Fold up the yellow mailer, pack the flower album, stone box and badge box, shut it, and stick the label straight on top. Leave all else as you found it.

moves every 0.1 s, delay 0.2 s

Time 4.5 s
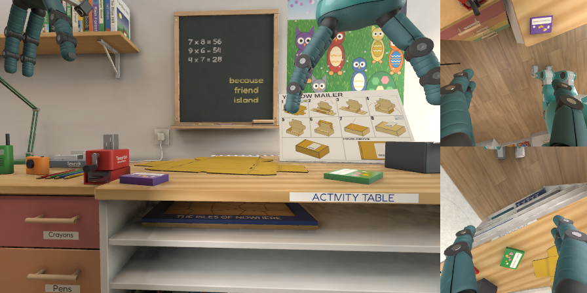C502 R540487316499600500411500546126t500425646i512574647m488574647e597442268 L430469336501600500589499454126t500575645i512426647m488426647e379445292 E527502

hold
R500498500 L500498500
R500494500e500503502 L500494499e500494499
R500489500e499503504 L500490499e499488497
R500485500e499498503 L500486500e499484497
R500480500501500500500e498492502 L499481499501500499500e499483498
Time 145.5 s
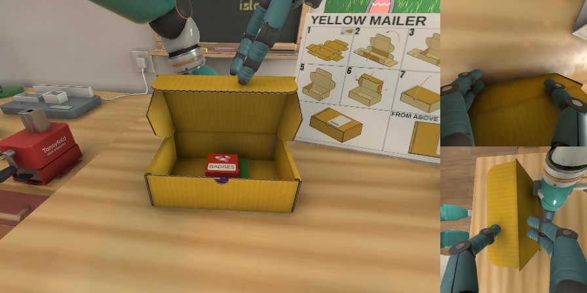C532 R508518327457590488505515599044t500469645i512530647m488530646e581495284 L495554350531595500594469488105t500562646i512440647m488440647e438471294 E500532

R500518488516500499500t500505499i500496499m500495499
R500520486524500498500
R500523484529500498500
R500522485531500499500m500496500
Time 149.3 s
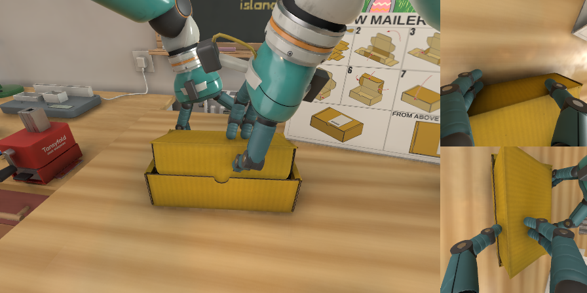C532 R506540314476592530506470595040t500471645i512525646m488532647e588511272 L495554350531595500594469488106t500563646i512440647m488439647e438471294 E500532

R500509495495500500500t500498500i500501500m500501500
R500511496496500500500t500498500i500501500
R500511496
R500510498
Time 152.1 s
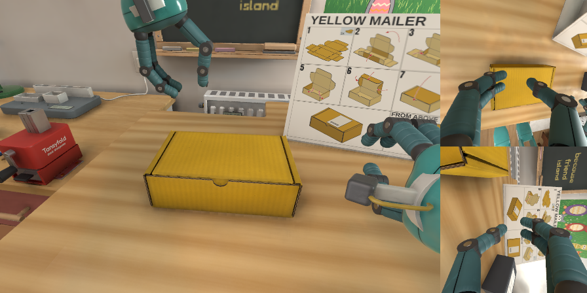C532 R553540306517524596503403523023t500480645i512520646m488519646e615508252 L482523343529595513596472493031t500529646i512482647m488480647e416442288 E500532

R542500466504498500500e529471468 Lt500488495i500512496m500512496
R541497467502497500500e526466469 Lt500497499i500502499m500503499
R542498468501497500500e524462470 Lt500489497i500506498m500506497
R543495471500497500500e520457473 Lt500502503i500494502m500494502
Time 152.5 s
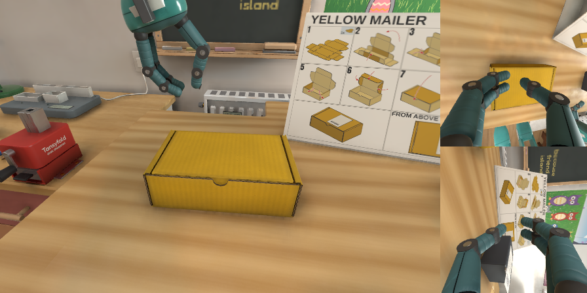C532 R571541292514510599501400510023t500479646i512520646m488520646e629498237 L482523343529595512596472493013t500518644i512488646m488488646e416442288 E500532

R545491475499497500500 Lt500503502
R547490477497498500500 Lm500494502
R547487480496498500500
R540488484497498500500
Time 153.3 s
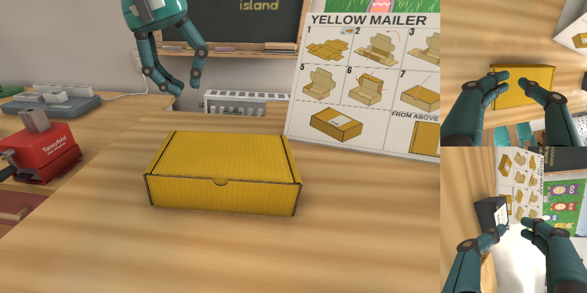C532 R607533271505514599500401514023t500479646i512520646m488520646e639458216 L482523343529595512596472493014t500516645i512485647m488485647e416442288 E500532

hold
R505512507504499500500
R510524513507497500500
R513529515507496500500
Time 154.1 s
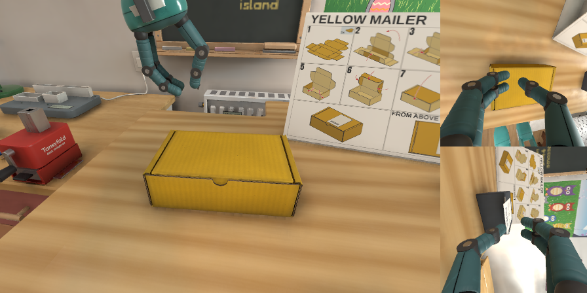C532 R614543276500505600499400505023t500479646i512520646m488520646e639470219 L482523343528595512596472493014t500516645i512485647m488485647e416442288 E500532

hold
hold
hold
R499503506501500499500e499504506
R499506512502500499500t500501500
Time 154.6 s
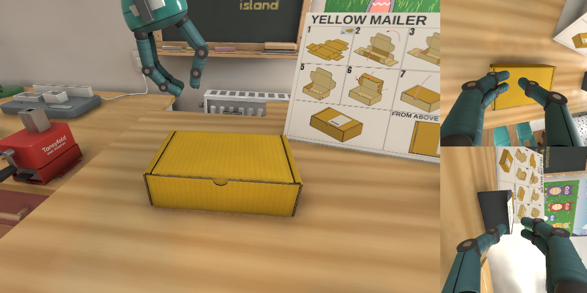C532 R614545277500504600500400504023t500479646i512520646m488520646e639472220 L482523343528595512596472493014t500516645i512485647m488485647e416442288 E500532

R499507517502501500500t500504499i500498500m500498500
R500506517502501501500t500502500
R499503515t500503499
R500501511t500499500
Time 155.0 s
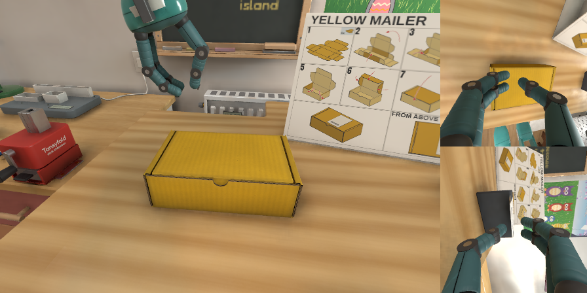C532 R614547282501502600499400502022t500480645i512520646m488519646e639475222 L482524343528595512596472493014t500516645i512485647m488485647e416442288 E500532

R500500505
hold
R500500500
Rt500503500i500496500m500496500
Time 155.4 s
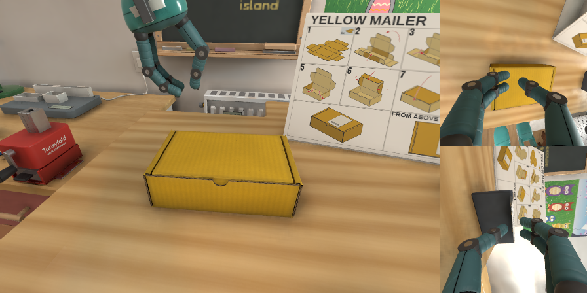C532 R614548286501500600500400500019t500481645i512518646m488518646e638477224 L482524343528595512596472493014t500516645i512485647m488485647e416442288 E500532

Rt500504500
Rt500504500i500495500m500495500
Rt500504500i500495500m500495500
Rt500504500i500495500m500495500
Rt500504500i500495500m500495500
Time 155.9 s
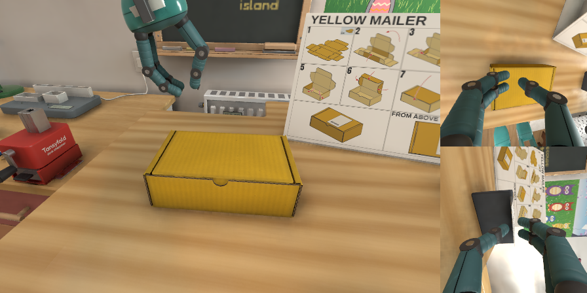C532 R614548286501500600500400500013t500484645i512514646m488514646e638477224 L482524343528595512596472493014t500516645i512485647m488485647e416442288 E500532

Rt500504500i500495500m500495500
Rt500504500i500495500m500495500
Rt500504500i500495500m500495500
Rt500504500m500497500
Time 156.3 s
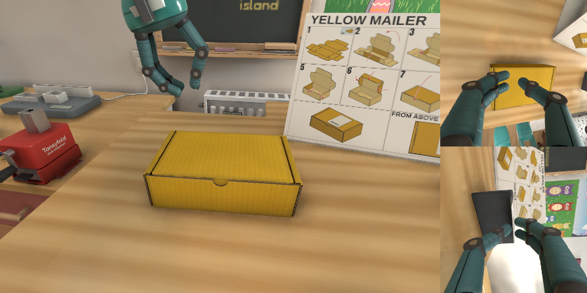C532 R614548286501500600500400500003t500489645i512509647m488509647e638477224 L482524343528595512596472493014t500516645i512485647m488485647e416442288 E500532

Rt500501499i500499499m500498499
Rt500504498i500496498m500496498
hold
hold
hold
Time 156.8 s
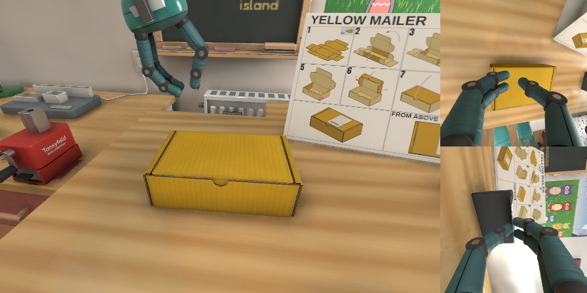C532 R614548286501500600500400500000t500491645i512506647m488506647e638477224 L482524343528595512596472493014t500516645i512485647m488485647e416442288 E500532

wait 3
R500498500 L496512494t500498499i500502499m500502499
R500496501 L493522490t500490496i500508497m500509497
R500493500 L494518492t500497499i500503499m500503499
R500491498 Lt500489496i500509497m500509497
R500488496 Lt500503503i500498502m500498502
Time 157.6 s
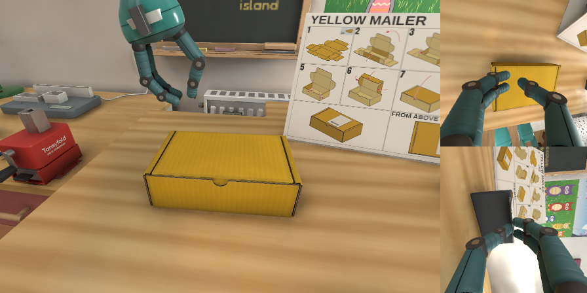C532 R614547286501501600500400501000t500491645i512506647m488506647e638476223 L481528341528595512596472493009t500513644i512488646m488487646e415444288 E500532

R500485494 Lt500497499i500503499m500503499
R500481493 Lt500506503i500496502m500496502
R499476493 Li500497501
R496465498 Lt500504502
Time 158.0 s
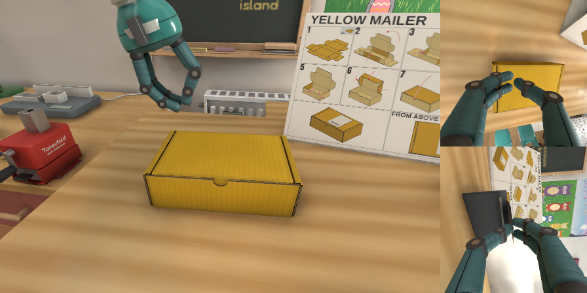C532 R614542285501501600500400501000t500491645i512505646m488505647e639471222 L480530340528595512596472493001t500509644i512491645m488491646e414444288 E500532

R491458506501500500500
R477469518502500499500
R464487527503501499500
R457497532504502500500e499531525 L500501500
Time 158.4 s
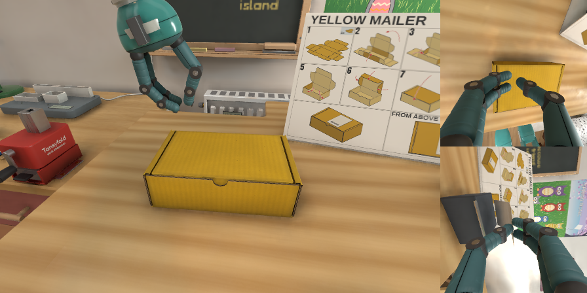C532 R612528285501500600500400500000t500491645i512505646m488505647e639458218 L480530340528595512596472493007t500513645i512489646m488489646e414444288 E500532

R454500531e496536529
R452501527501501500500
R450500522
R449500520500502500500
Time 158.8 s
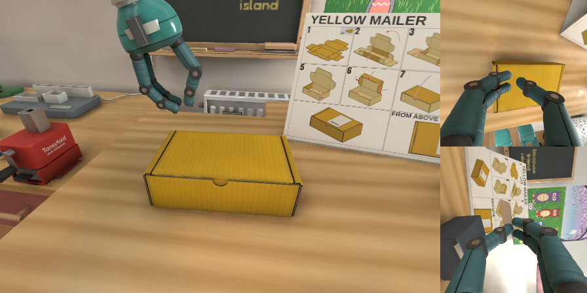C532 R595524297503496600499400496000t500491645i512505646m488505647e638468227 L480530340528595512596472493007t500513645i512488646m488489646e414444288 E500532

R449500519499502500500e479542535
R448499517498501500500e474538536
R447497516497501500500e470536536
R447496514496502500500e465535535
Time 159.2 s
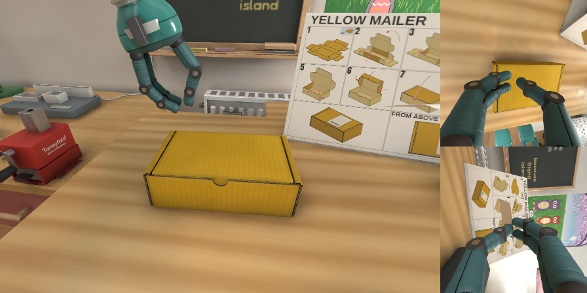C532 R573525307506497600499400497000t500491645i512505646m488505647e632486240 L480530340528595512596472493007t500513645i512488646m488489646e414444288 E500532

R448496512495502500500e460532535
R446494512495501500500e457533529
R445495511494501500500e454541517
R447497508495501501500e451547505
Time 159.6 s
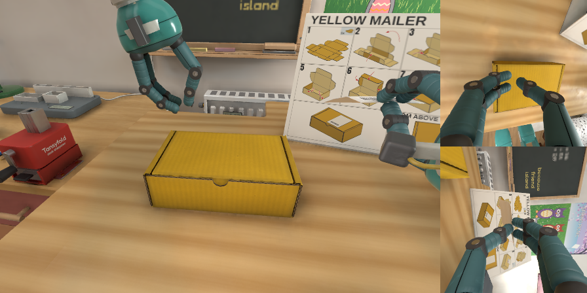C532 R550523313509502600499400502000t500491645i512505646m488505647e617501256 L480530340528595512596472493007t500513645i512488646m488489646e414444288 E500532

R446499505495500501500e446548498
R446502503495500500500e443545492
R446504502496500501500e441536493
R452508501496500501500e448524494
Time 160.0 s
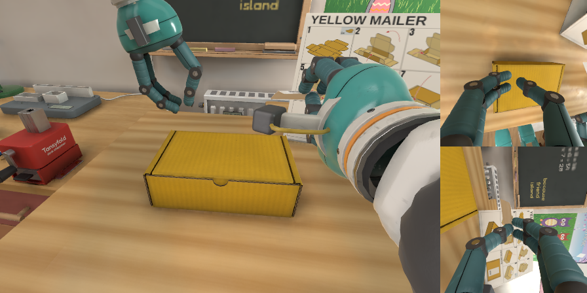C532 R526522317510511599500401511000t500491645i512505646m488505647e595520260 L480530340528595512596472493007t500513645i512488646m488489646e414444288 E500532

R461513500495500500500e457519490
R476519499495501501500e473514487
R489523498495501501500
R496515499
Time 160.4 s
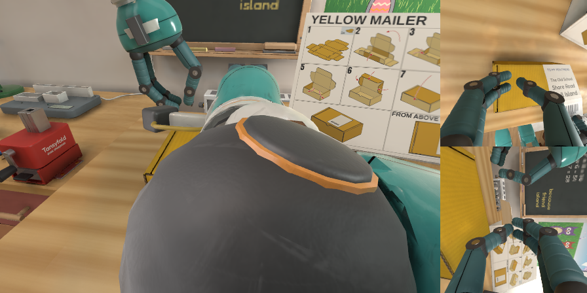C532 R505526317511518598501402518000t500491645i512505646m488505647e572532257 L480530340528595512596472493007t500513645i512488646m488489646e414444288 E500532

R499506499499500500500
hold
hold
R500504497498500500500
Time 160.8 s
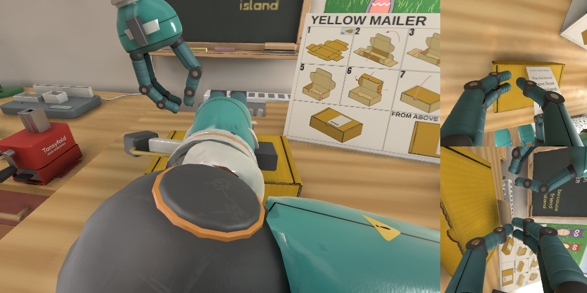C532 R502533317512523597502403523000t500491645i512505646m488505647e568535254 L480530340528595512596472493007t500513645i512488646m488489646e414444288 E500532

R500509495497500500500
R499511494496500501500
R499512493496501501500
R499511493496501501500
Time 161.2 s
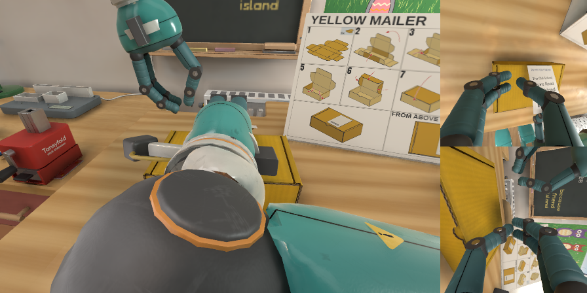C532 R502534316512525596502403525000t500491645i512505646m488505647e568536253 L480530340528595512596472493007t500513645i512488646m488489646e414444288 E500532

R499510494496500500500
R500508498
R501506501
R501504502
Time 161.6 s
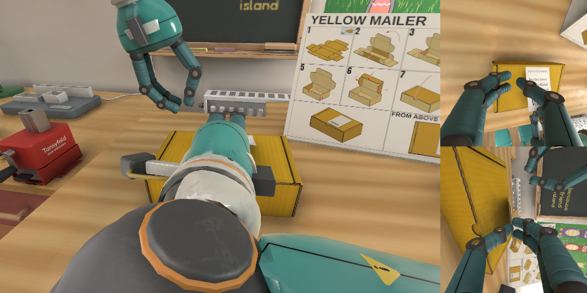C532 R502539313513531594503405531000t500491645i512505646m488505647e567537250 L480530340528595512596472493007t500513645i512488646m488489646e414444288 E500532

hold
hold
hold
L512502501
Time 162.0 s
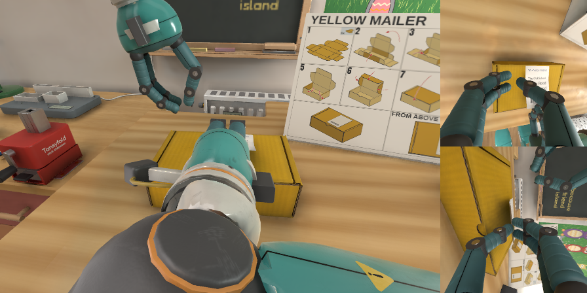C532 R502541313513532594503405531000t500491645i512505646m488505647e568538249 L480530340528595512596472493007t500513645i512488646m488489646e414444288 E500532

L526504501
L539507502e532503509
L543508503
L538511501
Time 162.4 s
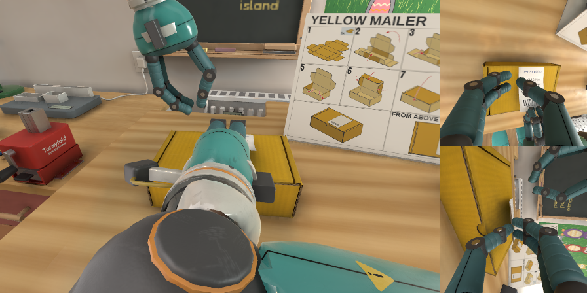C532 R502541313513532594503405531000t500491645i512505646m488505647e568538249 L488531341528595512596472493007t500513645i512488646m488489646e418445289 E500532

L529513499
L519513499
L512511499
L506511500
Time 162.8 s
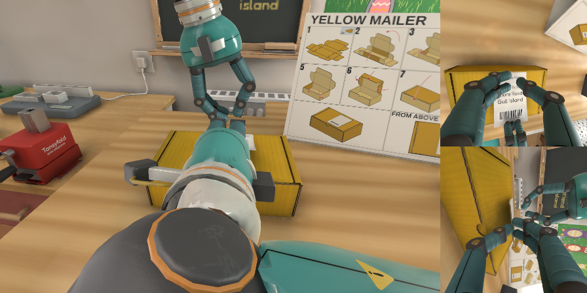C532 R502541313513532594503405531000t500491645i512505646m488505647e568538249 L502536341528595512596472493007t500513645i512488646m488489646e432449293 E500532

L502511500
L499510500
L499508500
L500506500
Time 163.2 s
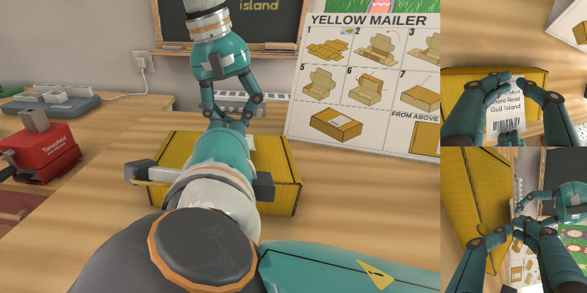C532 R502541313513532594503405531000t500491645i512505646m488505647e568538249 L505541341528595512596472493007t500513645i512488646m488489646e436452293 E500532

Rt500505498i500498499 L501505500
L500505500
L500505499m500498501
L500505499
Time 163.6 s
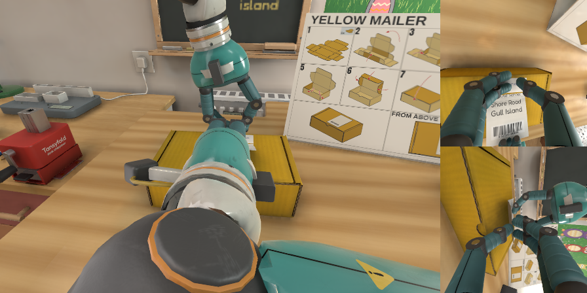C532 R502541313513531594503405531000t500491645i512506647m488506647e568538249 L505543341528595513596472493007t500513645i512488646m488490646e436454294 E500532

Lm500496502
L501504499m500495503
Lm500494503
Lm500493503
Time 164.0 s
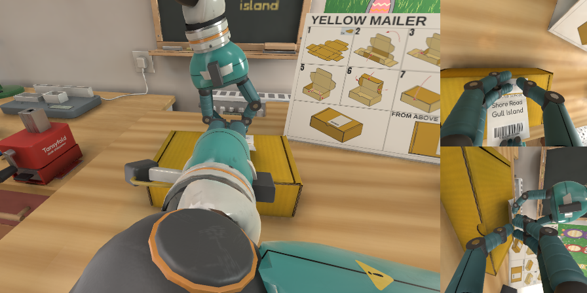C532 R502541313513532594503405531000t500491645i512506647m488506647e568538249 L504543341528595513596472493006t500513645i512488646m488491645e436455294 E500532

Lm500492504
hold
L501505499m500491504
L501507499m500491504
Lm500490505
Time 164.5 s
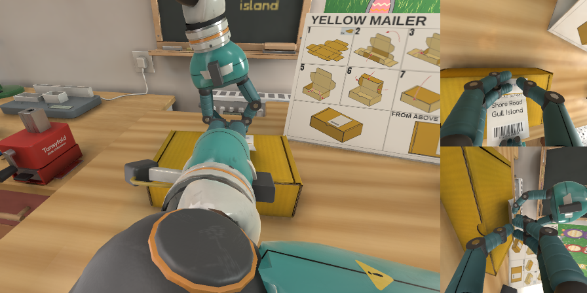C532 R502541313513532594503405531000t500491645i512506647m488506647e568538249 L504543341528595512596472493006t500513645i512488646m488491645e436454294 E500532

hold
Lm500489506
Lm500488506
Lm500487506
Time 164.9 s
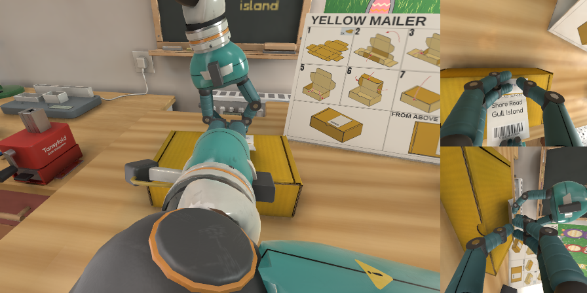C532 R502541313513532594503405531000t500491645i512506647m488506647e568538249 L504543342528595512596472493006t500513645i512488646m488491645e436455294 E500532

Lm500486506
Rt500503498m500498499
Rt500501500i500499500m500499500 Lm500485506
Rt500499500i500501500m500501500 Lm500484506
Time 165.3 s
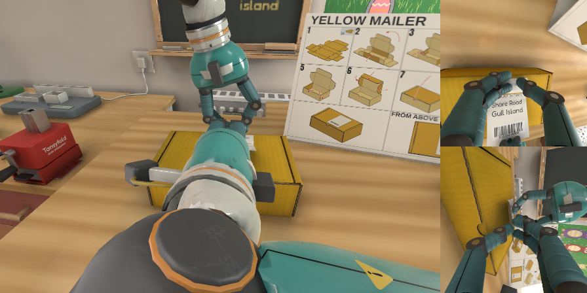C532 R502541313513532594503405531000t500491645i512506647m488506647e568538249 L504543342528595512596472493006t500513645i512488646m488491645e436455294 E500532

Rt500498500i500503500m500502500
Rt500497500i500504500m500504500 Lm500483506
Rt500496500i500505500m500505500
Rt500493500i500507500m500508500 Lm500482506
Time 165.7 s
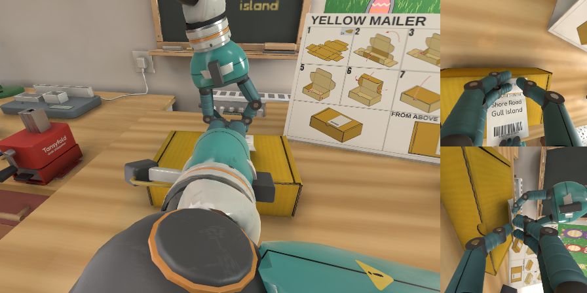C532 R502541313513531594503405531000t500490645i512507647m488506647e568538249 L505543342528595512596472493006t500513645i512488646m488491646e436455294 E500532

Rt500493500
Rt500494500 Lm500482506
Rt500496500
Rt500495500i500503500m500503500 Lm500482506
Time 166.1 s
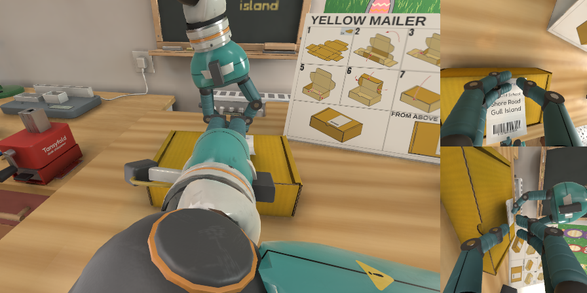C532 R502541313513531594503405531013t500483645i512513647m488513647e568538249 L505543341528595512596472493007t500513645i512488646m488490646e436455294 E500532

Rm500502500
R500501500t500496500i500504500m500504500 Lm500481505
R500501498499500501500
R500501496498500501500m500502500e499500501
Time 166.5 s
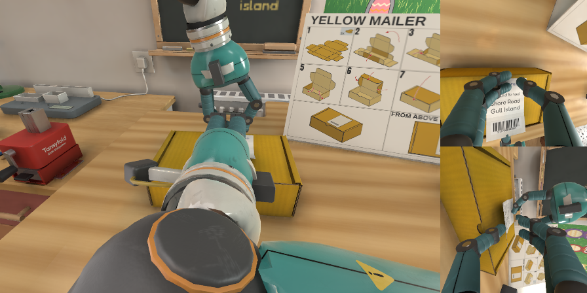C532 R502541313513531594503405531021t500478645i512516647m488516647e568538249 L505543341529595512596472493007t500513645i512488646m488489646e436455294 E500532

R499501493497500500500e499500500
R499500490497500500500t500502499 Lm500481506
R498498487t500503499
R499498486t500505500e496507487 Lm500481506
